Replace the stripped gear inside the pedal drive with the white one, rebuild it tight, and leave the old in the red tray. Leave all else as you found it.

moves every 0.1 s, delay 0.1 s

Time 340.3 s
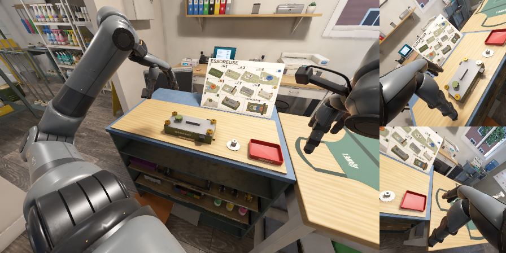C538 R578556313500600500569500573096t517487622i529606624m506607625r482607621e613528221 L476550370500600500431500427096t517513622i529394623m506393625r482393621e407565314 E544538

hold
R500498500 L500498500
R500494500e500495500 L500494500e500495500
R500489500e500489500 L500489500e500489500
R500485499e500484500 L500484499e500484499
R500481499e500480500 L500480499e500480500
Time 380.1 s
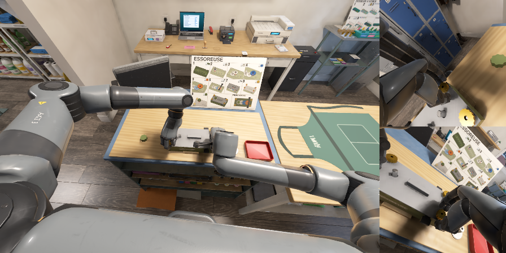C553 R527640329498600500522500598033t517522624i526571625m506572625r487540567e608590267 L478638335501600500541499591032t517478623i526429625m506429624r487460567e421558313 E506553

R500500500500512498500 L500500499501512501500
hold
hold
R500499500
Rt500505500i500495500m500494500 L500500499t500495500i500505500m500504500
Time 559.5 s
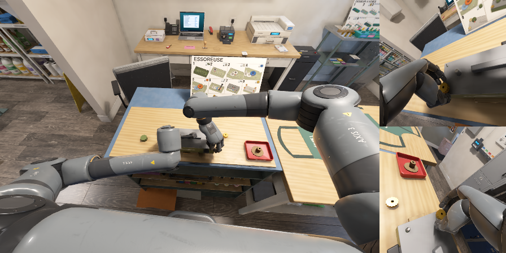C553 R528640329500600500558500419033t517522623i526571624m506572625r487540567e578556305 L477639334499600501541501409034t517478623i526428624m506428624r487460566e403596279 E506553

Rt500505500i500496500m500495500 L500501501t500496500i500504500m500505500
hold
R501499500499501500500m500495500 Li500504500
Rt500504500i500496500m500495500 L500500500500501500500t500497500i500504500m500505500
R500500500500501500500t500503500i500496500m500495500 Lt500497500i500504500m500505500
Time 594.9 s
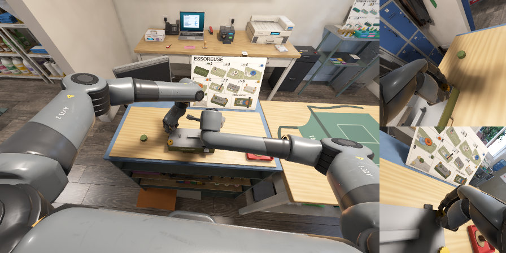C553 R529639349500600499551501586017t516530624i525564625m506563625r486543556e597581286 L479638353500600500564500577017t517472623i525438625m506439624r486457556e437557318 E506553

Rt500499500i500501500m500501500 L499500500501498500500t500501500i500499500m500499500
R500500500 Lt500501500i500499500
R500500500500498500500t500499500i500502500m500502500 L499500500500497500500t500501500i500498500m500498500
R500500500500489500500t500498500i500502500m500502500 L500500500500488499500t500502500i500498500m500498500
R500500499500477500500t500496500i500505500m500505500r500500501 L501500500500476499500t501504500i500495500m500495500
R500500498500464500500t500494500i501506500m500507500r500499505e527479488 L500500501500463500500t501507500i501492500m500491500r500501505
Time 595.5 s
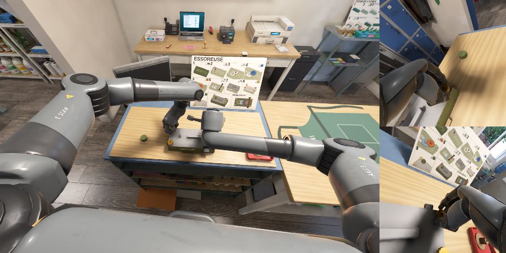C553 R529639349500600499545501589022t516527624i525566625m506565625r486543556e599580285 L479638353500600500557500582022t516475624i525436625m506437625r486457556e436557318 E506553

R500500497500452500500 L500500501500452500500t500504500r500503506
R501500498500447500500t500498500r500499505 L500500500500447499500t500501500m500495500r500503507e476500495
R501500498500446501500r500499505 L499500500500447499500t500498500m500499500r500501505
R501499499499450501500r500499505 L499499499500451499500t500498500r500500504
R501499500499456501500r500499504e502459510 L499500498500456499500e465496487
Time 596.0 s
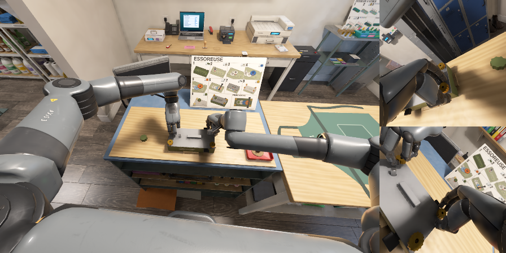C553 R529640348501600499460501592033t516522624i526572625m506572625r487541562e612566278 L478638354499600501474499596034t517479624i526428625m506428625r487460564e426558315 E506553

R500499501500462501500 L500499499500462499500r500500502
R500498502500469501500 L500499499500468499500
R501499502500474501500 L501500498500473499500
R501499502500475500500 L501500498500475499500e481493489
R500499500499473499500e492506508 L501500499500474499500
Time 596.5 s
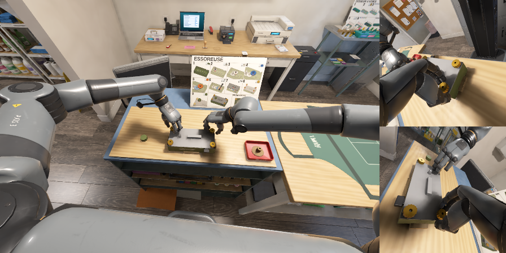C553 R530640349500600500411500546033t516522624i526572625m506572625r487540566e609546286 L479638353499600500418499558033t517478624i526428625m506429625r487460567e410556308 E506553

R500499500499469500500 L501500499500470500500
R501500499499462500500 L499500499500462500500e478485484
R501499500499458500500 L499499500501458500500
R499499500499464500500 L500500499501465500500
R499500500499471500500 L501500499501472499500
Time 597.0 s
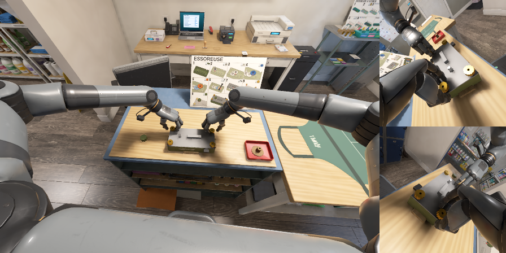C553 R530639349501600500401501484033t516522624i526572625m506572625r487540566e602555292 L478638354498600500400498496033t517478624i526428625m506429625r487460567e399548301 E506553

R500500500500474500500 L501499500501475499500
R500500500500475500500 L502499499500476499500
R500501500500476499500 L502500498500476500500
R500500500500472499500 L501501498500471500500
R500500501500466499500e468501515 L499501499501466500500
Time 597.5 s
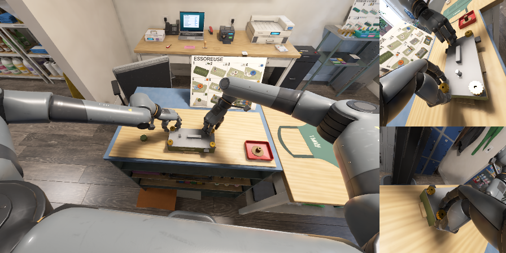C553 R530640349500600500422500437033t516522624i526572625m506572625r487540566e591560298 L479638353499600500414499449033t517478624i526428625m506429625r487460567e394547296 E506553

R499500502500459499500 L499500500501459500500
R499500502500452499500e457496515 L500500501501451500500e504532497
R500500501500448499500 L501500501501447500500
R500499501501447499500e469496508 L502499501501446500500
R500500500500452499500 L502500501501451501500
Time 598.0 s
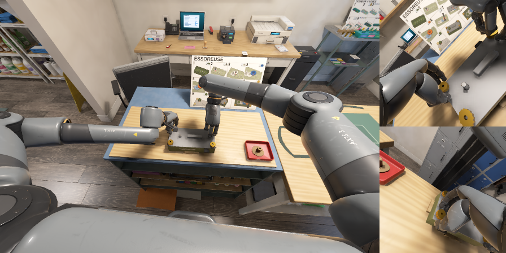C553 R530639350499600500493500400033t516522624i526572625m506572625r487540566e572560305 L479638353500600500480500402033t517478624i526428625m506429625r487460567e394564293 E506553

R500500499500461499500 L501500501500460501500e528522516
R500500499501475499500 L500500501500475501500
R500500500501489499500 L500500500500490502500
hold
L500500500
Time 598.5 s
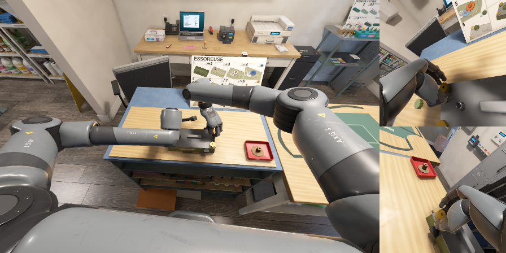C553 R530639350500600500552500414033t516522624i526572625m506572625r487540566e566559307 L479638354500600501540501408033t517478624i526428625m506429625r487460567e405575298 E506553

Rt500502500i500498500m500499500 Lt500499500i500502500m500501500
Rt500506500i499494500m500494500 Lt500494500i499507500m500505500
R500500499500501500500 L500500501
Rt500506500i499494500m500494500 Lt500495500i499507500m500505500
R500500500500501500500t500505500i499494500m500494500 L500500500500501500500t500496500i499507500m500505500
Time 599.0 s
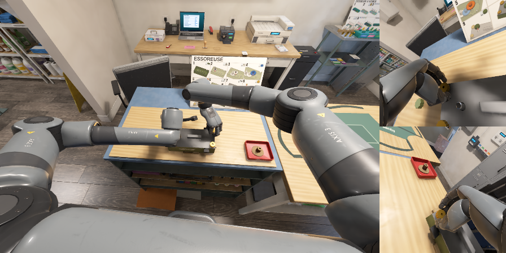C553 R530639350500600500552500414025t516526624i525567625m506568625r487540566e566559307 L479638354499600501540501408025t517474624i525433625m506432625r487460567e405575299 E506553

Rt500500499i499494500m500494500 Lt500501500i499507500m500505500
R500500499500501500500i500498500m500494500 Li500502499m500505500
Rt501506499i500496499m500498499 L500500499500501500500m500505500
Rt501514497i500495498m500497498r500500498 Lt500494499i499507498m500501499
R500500500500508500500t502520495i499492497m500495496r500500497 L500500499500508500500t501488498i499510498m500504498r500500498
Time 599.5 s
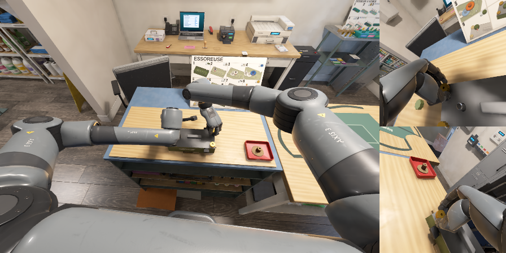C553 R530639349500600500550500414019t516526624i525563625m506562626r487540566e566559307 L479638354499600501539501408020t517474624i525437625m506438625r487460567e405574299 E506553

R500500500500519500500t502517495 L500500499500518500500t501483495i499513497m500507496r500500497
R500500499500530501500t502516496r500500497e505501500 L500500498499530500500t501483495
R500500499500541501500m500493498r500500497 L500501497499541500500r500500497
R500500499500546500500 L500500497500547499500i499512496r500500497e476473485
R500500499500548500500t503517495i499491497r500500497 L499500497500549499500i499513496
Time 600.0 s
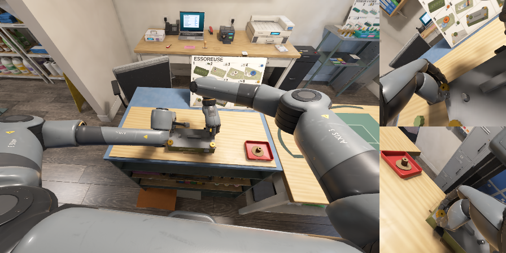C553 R530640349500600500508500400017t516529624i525563625m506563624r487540562e569560306 L479638354499600500496500400017t517471623i525438626m506438624r487460564e397568294 E506553

R501500499500547500500m500493497e536499490 L499501498499547500500t502485496r500500497
R501500499500544501500r500501497 L499501498499545500500
R500500499500539501500e535496486 L498500498499540499500
R500500499500531501500 L498500499499531499500r500499497
R500500499500525500500r500501499 L498501499500525500500
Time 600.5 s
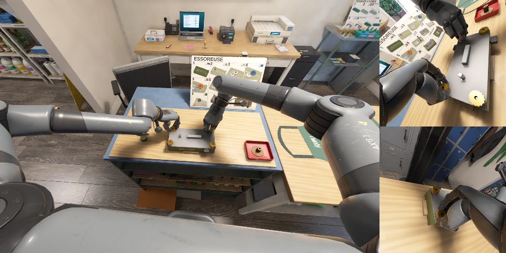C553 R530640349501600500430500429017t516529624i525563625m506562624r487541558e587559300 L479638354499600501421499438017t516471623i525438626m506438624r487460560e393551294 E506553

R500500499500523500500 L498501500500523501500
R500500499500523500500e520493489 L498501500500523501500e509494510
R499500499500526500500r500501499 L498501500500526501500r500499499
R499500499500532500500 L498500500499532501500e504526504
R500500499501536500500e522483485 L498500499499537500500
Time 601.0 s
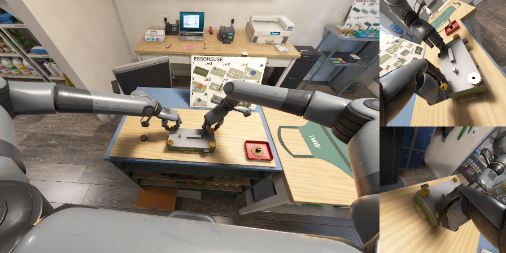C553 R530640349501600500405501470017t516529624i525563625m506563624r487542557e598556294 L479638354499600501402499482017t517471624i525438626m506438624r487459557e398544300 E506553

R500501499501537500500 L498500499499539500500
R500501500501537500500 L498500500499538500500
R500500500501531500500e499466501 L499500500499531500500
R500500500500523500500 L499500500500523501500e517505511
R500500500500519500500e504497496 L499500500500520501500t503485496i499511496m500505498r500499500
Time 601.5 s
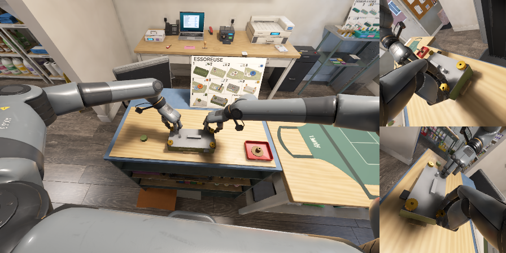C553 R529640349501600500407501536017t516530624i525563625m506563624r486543556e605543289 L479638353500600500412500548017t516472624i525439626m506438624r487458556e407556306 E506553

R499501499500521500500 L499500500500522501500t503488497i499510497m500503499
R499500499500526501500 L499500500500525501500t503486496i499511496m500504498
R499501499500533500500e517548478 L499500501500532500500t503487497m500504499
R499501499501541500500 L499500501500540500500t502488497i499510497m500503499
R499500499501546500500e499541491 L499500501501545501500i499511497e535500514
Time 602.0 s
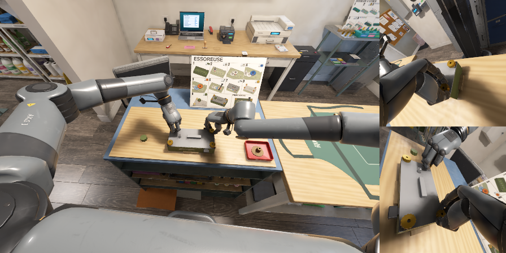C553 R529640349500600498433501574017t516530623i525563625m506563624r486543556e611554283 L479638353500600500445500583017t517472624i525438626m506438624r486457556e418559312 E506553

R499501500501548500500 L499500501501547501500t502486496i499512496m500505498e535494513
R499501500501549500500 L499500501500547501500t502488497i499511496m500504499
R499500500500549500500 L500500501500547500500t502486496i499512496e524497506
R499500501499544499500 L500500501500543500500t502484496i499513496m500505499
R499500501500536499500 L500500501500536500500m500505498
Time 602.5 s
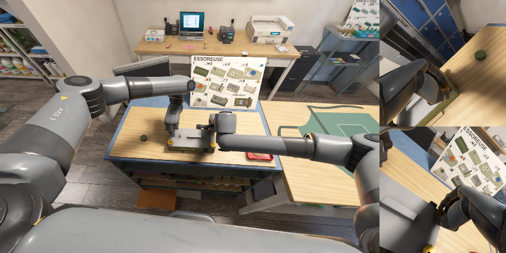C553 R529640349498600500516501599017t516530623i525563625m506563624r486543556e605573283 L479638353500600500530500595017t517472624i525438625m506438625r486457556e434557318 E506553

R500500500500525499500e480511511 L500500500501524500500
L500500500501510500500t502486496i499512496m500504498
R500500500499503499500 Lt502488497i499510496m500502499
hold
L500500500500500500500
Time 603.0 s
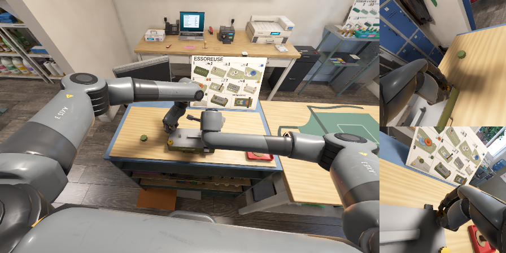C553 R529640349499600500552501586017t516530623i525563625m506563624r486543556e598578287 L479638354500600500563500578017t517472624i525439626m506438625r486457556e437556318 E506553

Rt502508498i500495499m500496499 Lt501494499i500505499m500502500
Rt499500500i500499500m500499500 Lt499500500i500500501m500501500
R500500500500499500500t500499500i500501500m500501500 L500500500500499500500t500501500i500499500m500499500
Rt500499500i500502500m500502500 Lt500502500i500499500m500498500
R500501500500493499500t500499500i500502500m500503500 L500501500500493500500i500498499m500497499
R500500500500482499500t500498500i500503500m500503500 L500500500500482500500t500503500i500498500m500497500e499500500
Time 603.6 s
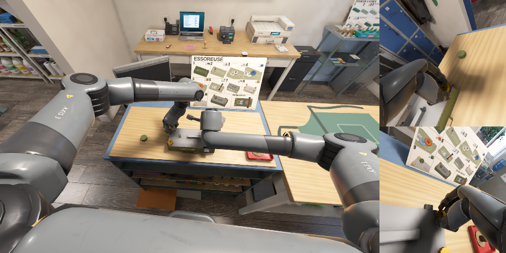C553 R529640349500600500550501587021t516528624i525565625m506565625r486543556e598578287 L479638354500600500561500579021t517474624i525437626m506436625r486457556e437557318 E506553

R500500499500470500500t501493500i501506500m500506500r500499504 L500500501500469500500t500507500i501489499m500492500r500502504
R500500498500458501500t501494500r500499505 L500500501500458500500t500505499i501491499r500503506
R501500497500451501500t501496500r500499505e529473484 L500500500500452500500t500502500i501494500m500495500r500503507e480502494
R501499499500450500500r500499505 L499500499500450500500t500499500i500499500r500501506
R500499499499450500500r500499505 L498500499500451499500i500501500r500500504e466497490
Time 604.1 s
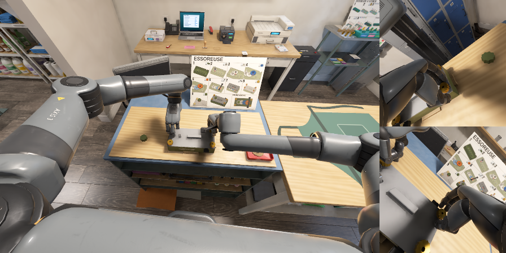C553 R529640348501600499481501598033t516522624i526571625m506571625r487541561e609569281 L479638354499600501494499600035t517479624i526427625m506429625r487460563e431558317 E506553

R500500499499451501500r500499504 L498500499500452499500
R500498501500458502500t500501500e497456512 L499499499500458499500r500500502
R501498502500470501500r500500501 L500500498500470499500r500500501
R501498501500478501500 L500500498500478499500
R501499501500480501500 L501500499500480499500e484494492
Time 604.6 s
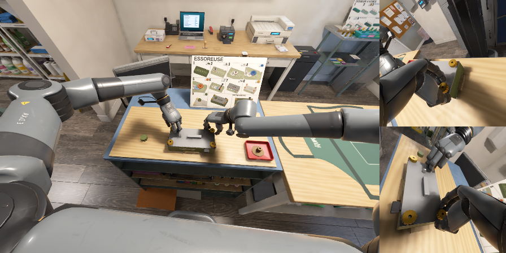C553 R530640348501600500419501559033t517522624i526571625m506571625r487540566e611549285 L479638353499600500428499569033t517478624i526428625m506428625r487460567e415556311 E506553

R501499502500481500500e484479514 L501500499500480499500
R500499501500481499500 L500500499500481500500
R499500499499477499500 L499500499500478500500
R500500499499470500500 L500500499500471500500
R501500499499465500500 L500500500501466500500
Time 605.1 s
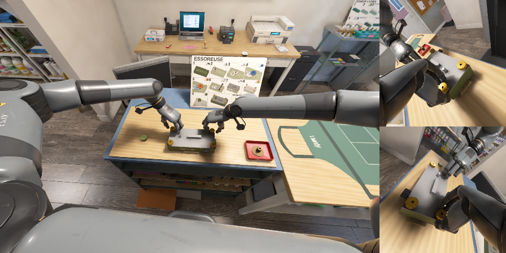C553 R530640349501600500402501522033t517522624i526571625m506571625r487541566e605544290 L479638353499600500406499533033t517478624i526428625m506428625r487460567e406553306 E506553

R501500499500463500500 L499500500501464500500e483481487
R500500500500463500500 L499500499501464500500e491471492
R500500500499469500500 L500499499501469499500
R500500500499476500500 L501499500500476499500
R500500500500479499500 L502500499500480500500
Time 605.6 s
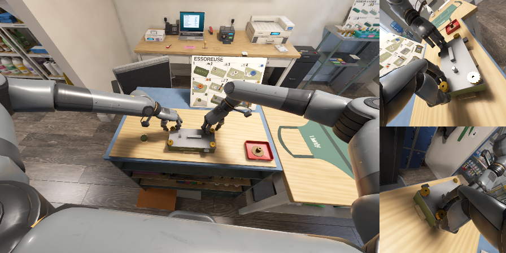C553 R530640349499600500409500459033t517522624i526571625m506571625r487541566e598556295 L479638354499600500404499471033t517478624i526428625m506428625r487460567e399542300 E506553

R500500500500478499500 L503500498500479500500
R500500500500477499500e479502511 L502500498500477499500
R500500501500471499500 L499501500501471500500
R500500501500463499500 L498501500501462500500
R500500501500456500500e460501514 L499500501501455500500
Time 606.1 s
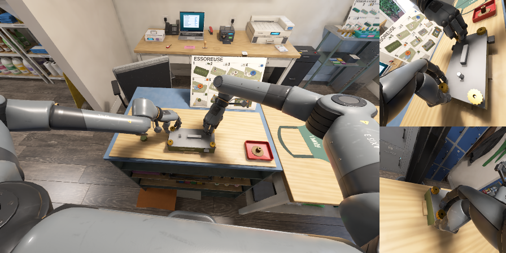C553 R530640349500600500440500420033t517522624i526571625m506571625r487541566e586559301 L479639353498600500429498429033t517478624i526428625m506428625r487460567e394550295 E506553

R500500502500452500500e458497513 L501499501501451500500
R499500502501451499500 L502499501501450500500
R499500501501450499500e472497506 L501500501501450500500e523528515
R500499500500456499500 L501500501501456501500
R500500499500464499500 L501500501500464501500
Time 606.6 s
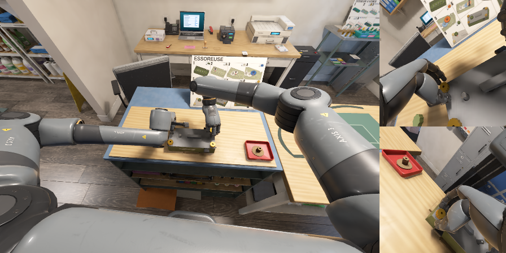C553 R530639350499600500526500404033t517522624i526571625m506571625r487541566e567558306 L479638354501600501514501401033t517478624i526428625m506428625r487460567e398567296 E506553

R500501499501478499500 L501500500500478501500
R500500499501492499500 L501500499500492502500
hold
R500500500
Rt500502500i500498500m500498500 L500500500499500500500t500498500i500501500m500501500
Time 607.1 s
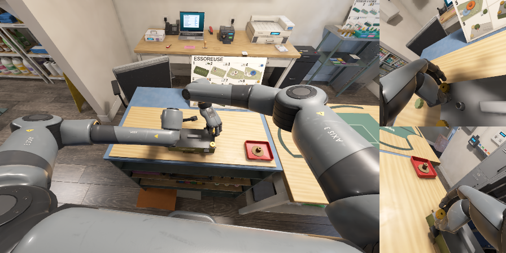C553 R530640350500600500551500414033t517522624i526571625m506571625r487541566e565557307 L479638354499600501540501408033t517478624i526428625m506428625r487460567e405573299 E506553

R501500500t500506500i499494500m500494500 L500500501t500494500i500505500m500505500
R502500499
Rt500505500i499494500m500494500 L500500501500501500500t500494500i499505500m500505500
R500500499500501500500t500504500i499494500m500494500 L500500500t500495500i499505500m500505500
Rt500499500i499494500m500494500 Lt500499500i499505500m500505500
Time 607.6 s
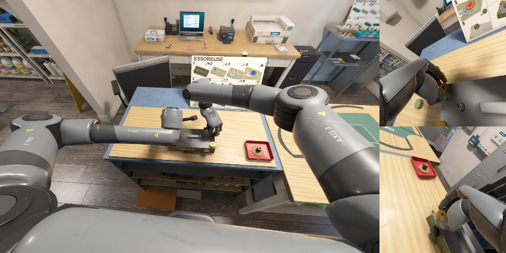C553 R530640350500600500551500414021t516527624i525565625m506565625r487541566e566557307 L479638354499600500540500408023t517473624i525434625m506434625r487460567e405573300 E506553

Ri499493500m500494500 Li499506500m500506500
R500500500500501500500t501507498i500497498m500498498 L500500500500501500500t500497499i500501499m500501499
Rt501514496i500495497m500496497r500500498 L500500500500502500500t501490497i500503498m500503498r500500499
R499500501500509500500t502520494i500494497m500494496r500500497e499500500 L500500499500509500500t501484496i500506498m500505497r500500497
R499500500500520500500t502518495i499493498 L500500499500519500500t502482495i499508498m500507497e487488494
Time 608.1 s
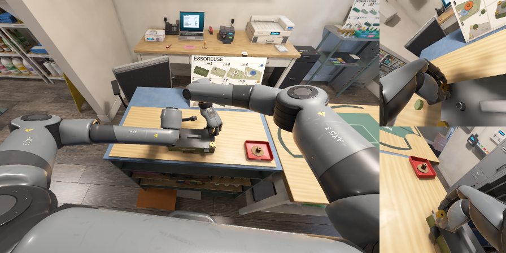C553 R530640349500600500548500412018t516528623i525562624m506562624r487541565e566558307 L479638354499600500536500407018t517471624i525436624m506437624r487460566e405573299 E506553

R500499500500532500500i499492498r500500497 L500500500500532500500t501483495r500500497
R500499500500542500500t502516496r500500497e514502497 L500500499500543500500r500500497e475475486
R500500500500547500500 L499500499500548499500r500500497
R500500500500548501500r500500497e532499493 L499500499499549499500r500500497
R501499500500547501500 L499500499500547500500
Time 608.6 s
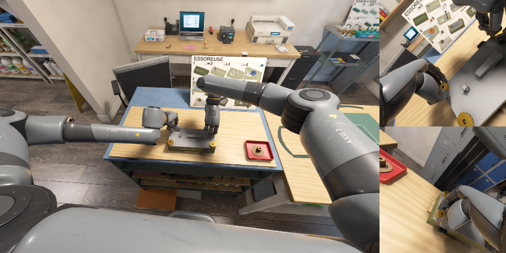C553 R530640350501600500478500403017t516529623i525563625m506562624r487541561e572559306 L479638354499600500466500406017t517470623i525436625m506437624r487460561e395562294 E506553

R501500499500545501500 L499500499500545499500i499509497r500499497
R500500500500538501500i499491497m500492497r500501498e534494487 L499500499499539499500
R500499500500528500500 L500500500499529499500
R500499499500522500500 L499500500500522500500t502485496m500508497r500499498
R500500499500520501500r500501498 L499500501500520501500
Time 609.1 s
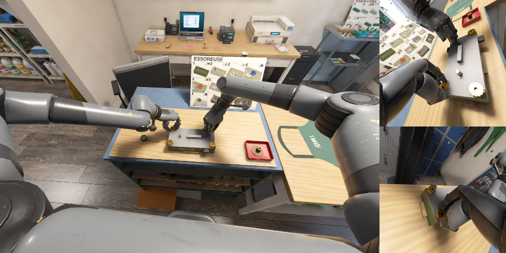C553 R530640349501600500419500441017t516529623i525562625m506563625r487542558e589556300 L479639354499600500412500452017t516470623i525437624m506437624r487459558e395546297 E506553

R500500500501520501500 L499500501500520501500e510492509
R500500500501521500500 L499500500500521501500
R500500500500527500500e519488489 L499500500499527500500
R500500500500534500500 L499500500499535500500
R500500500500536500500 L499500500499537500500
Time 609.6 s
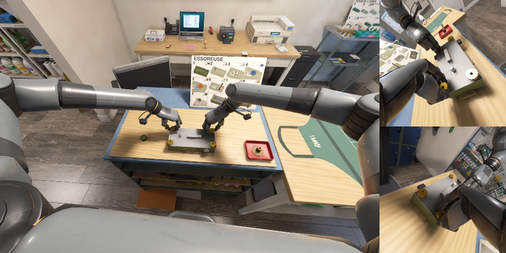C553 R530639349500600500401500484017t516529623i525562625m506562625r486542556e599552294 L479638354499600501400499496017t517470624i525436625m506437624r487458556e400543302 E506553

R501500500500535500500e510472492 L499500500499535500500
R501500500501532500500 L500500500500532500500
R500500500501523500500 L500500499500524500500
R500500500500515500500 L499499499500515500500
R501500501500512500500 L500500500500511501500
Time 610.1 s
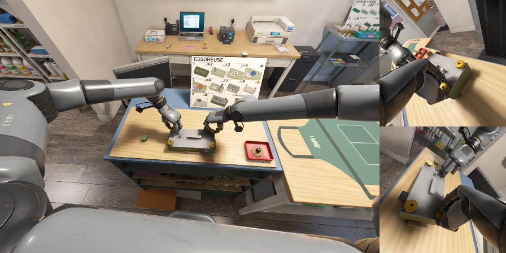C553 R530640349500600500408500538017t516529623i525563625m506563625r486542556e603539291 L479639353500600501413500550017t517470624i525437624m506437624r487458556e408554307 E506553

R500500501500510500500 L500500500500511501500
R499500500500510500500 L500499499500511500500
R499500499500515500500 L500500499500515500500
R500500499500523500500 L500500500500523501500
R501500499500533500500 L500499500500532501500e528504514
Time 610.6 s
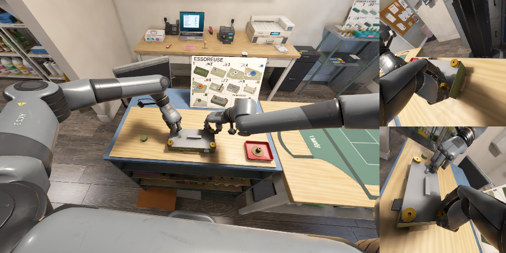C553 R529640348500600499420501560017t516529623i525562625m506562625r486542556e606540289 L479639353500600501430500571017t517470624i525437624m506437624r487458556e413556310 E506553

R501500500501542500500 L499500500500541500500
R500500500501547500500 L499500500500546500500
R500500500501549500500e491534501 L500500501500547501500e535497512
R500500500501549500500 L500500501500548501500
R500500500500549500500e475526515 L500499500500548501500e524495506
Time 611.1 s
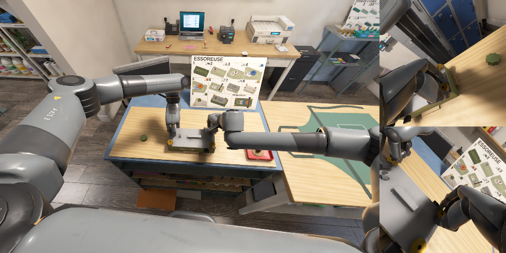C553 R529640349499600499489501599017t516529623i525562625m506563625r486542556e610563282 L479638354500600500504500600017t517470624i525437624m506437624r487458556e430557317 E506553

R500500500500544499500 L500500500500543500500
R500500500500536498500 L499500500500535500500
R500500500500524499500 L499499500500523500500
hold
R500500499499502499500
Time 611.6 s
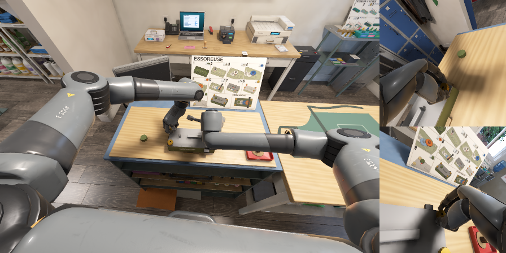C553 R529640349499600500551500586017t516529624i525562625m506562625r486542556e598575289 L479639354501600500563500578017t517470624i525437624m506437624r487458556e437556318 E506553

hold
Rt503515496 Lt501485496i499508498m500507498r500499500
Rt501507499i500496499m500496499 Lt500493498i500504499m500503499
R501500500500499500500t499500500i500501500m500501500 L499500499t501500500i500499500m500500499r500501500
Rt500499500 Lt500501500m500499500r500501500
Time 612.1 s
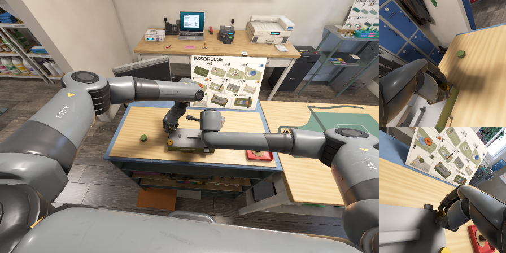C553 R529640349500600500551500586018t517528624i525563625m506563625r486542556e597575289 L479638354500600500563500578018t516471624i525437625m506437625r486457556e437556318 E506553

Rt500499500i500502500m500502500 L499500500500498500500t500501500i500498500m500498500
R500500499500492500500t500498500i500502500m500502500e506493499 L500500500500491500500t500501500i500497500m500497500
R500500499500480500500t500497500i500503500m500504500 L500500500500480500500t501502500i500496500m500496500e497500499
R500500499500468500500t500494500i501508500m500507500r500499504 L500500500500468500500t501506499i501494500m500494500r500501504
R500499498500457500500t500496500i501506500r500499505 L500500501500457500500t501506499r500501505
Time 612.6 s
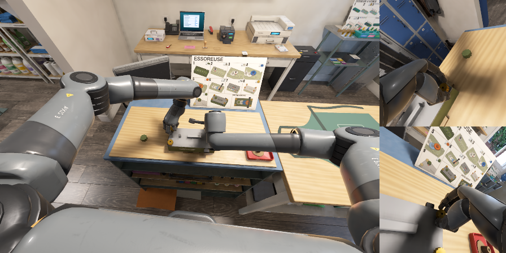C553 R529640349500600499532500595025t516525624i525566625m506566625r486542556e601572288 L479638354500600500545500589025t517474624i525433624m506433624r487458557e437556318 E506553

R500499498500450501500r500500507e527473483 L500500500500451500500t500504500r500501505e479501495
R500499499500449501500r500499506 L499499500500449500500t500501500r500501506
R500499499500449501500r500499505e512466496 L499499499500450499500m500499500r500500505e465496490
R500500499499450501500 L499500499501451499500t500499500r500500504
R501498501500460501500r500500502 L499500499500460499500
